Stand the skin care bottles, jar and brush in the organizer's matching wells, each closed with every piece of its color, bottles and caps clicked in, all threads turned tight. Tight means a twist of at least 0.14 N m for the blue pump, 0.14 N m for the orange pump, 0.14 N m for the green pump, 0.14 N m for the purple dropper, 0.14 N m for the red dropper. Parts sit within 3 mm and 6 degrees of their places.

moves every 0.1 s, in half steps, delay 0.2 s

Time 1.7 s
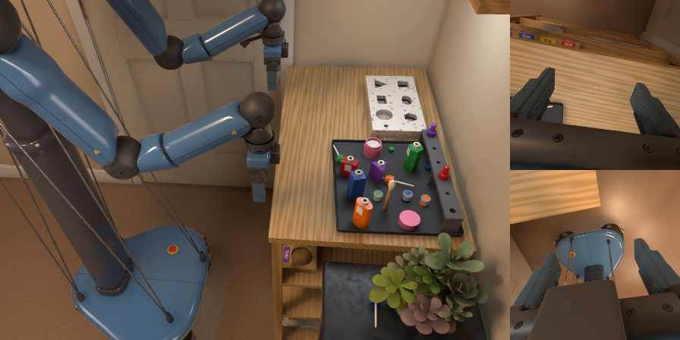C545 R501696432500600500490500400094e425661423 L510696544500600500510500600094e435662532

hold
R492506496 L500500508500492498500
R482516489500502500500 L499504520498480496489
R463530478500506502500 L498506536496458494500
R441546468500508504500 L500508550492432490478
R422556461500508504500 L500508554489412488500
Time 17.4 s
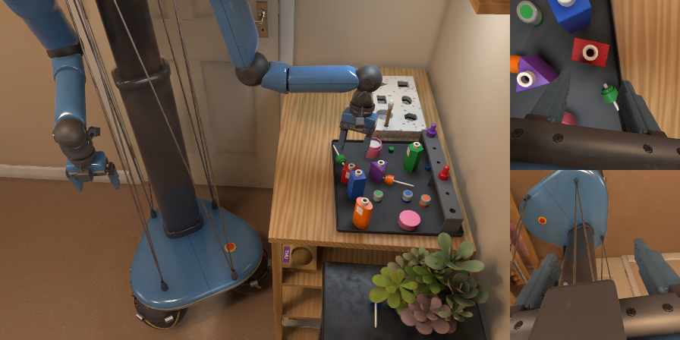C545 R383724458496599513400497492094e363651525 L567725487489597476409500542059e495667515

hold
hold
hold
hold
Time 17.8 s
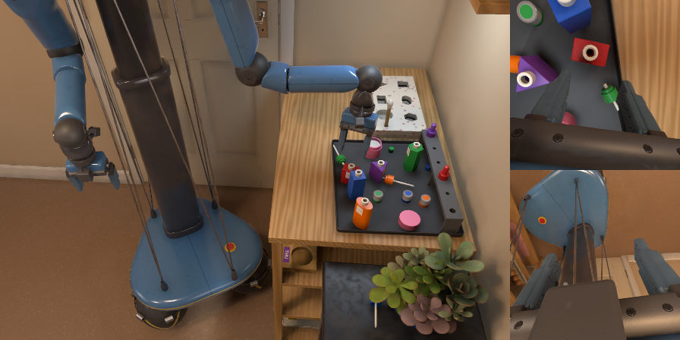C545 R383724458496599513400497492094e363651525 L567725487489597476409500542059e495667515

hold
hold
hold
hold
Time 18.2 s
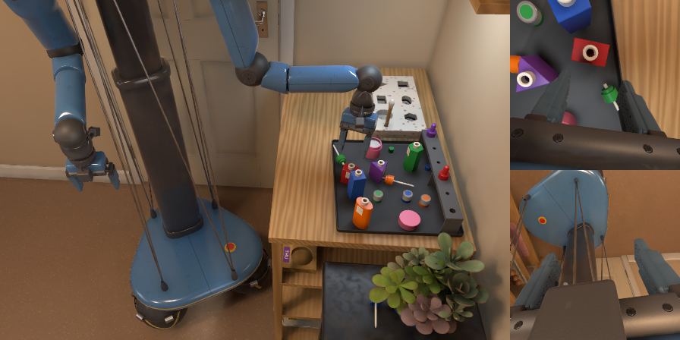C545 R383724458496599513400497492094e363651525 L567725487489597476409500542059e495667515

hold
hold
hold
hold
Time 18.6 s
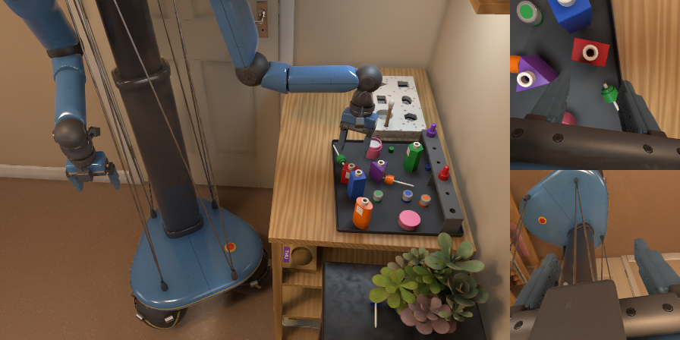C545 R383724458496599513400497492094e363651525 L567725487489597476409500542059e495667515

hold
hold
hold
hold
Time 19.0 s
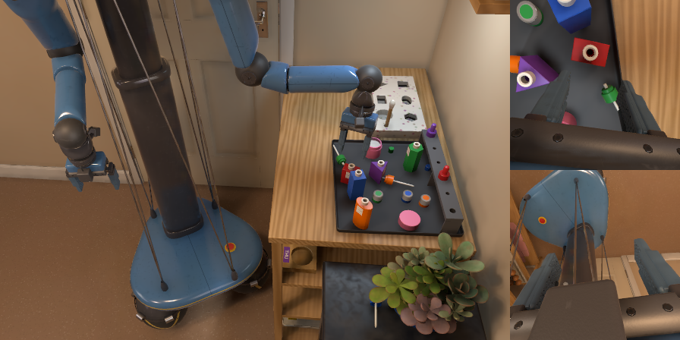C545 R383724458496599513400497492094e363651525 L567725487489597476409500542059e495667515

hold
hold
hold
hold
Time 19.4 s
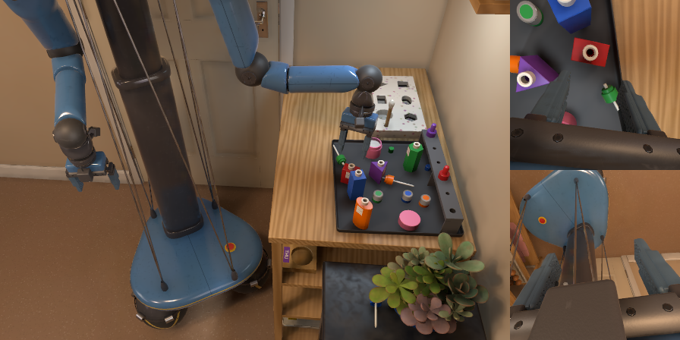C545 R383724458496599513400497492094e363651525 L567725487489597476409500542059e495667515

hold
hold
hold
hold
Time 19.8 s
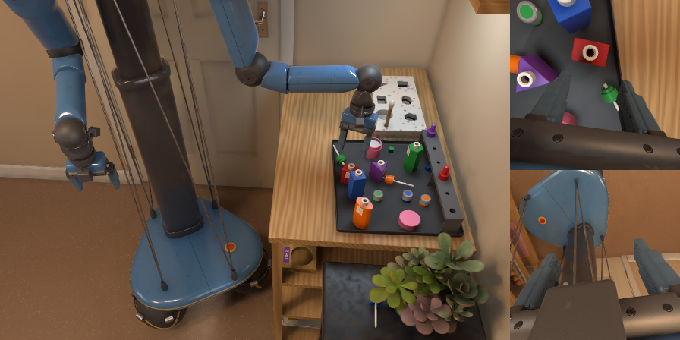C545 R383724458496599513400497492094e363651525 L567725487489597476409500542059e495667515

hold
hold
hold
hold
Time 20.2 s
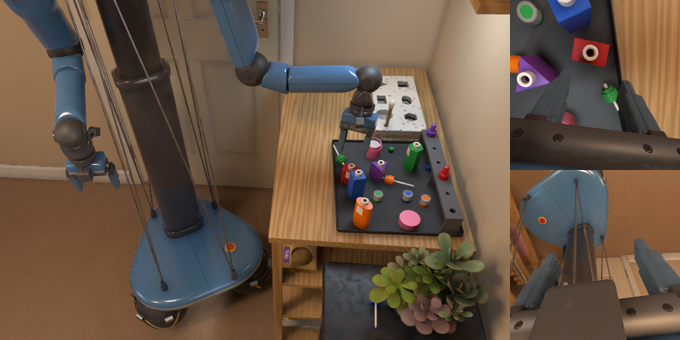C545 R383724458496599513400497492094e363651525 L567725487489597476409500542059e495667515

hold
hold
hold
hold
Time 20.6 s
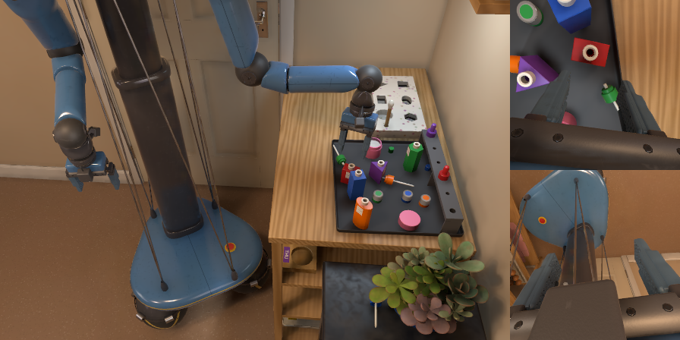C545 R383724458496599513400497492094e363651525 L567725487489597476409500542059e495667515

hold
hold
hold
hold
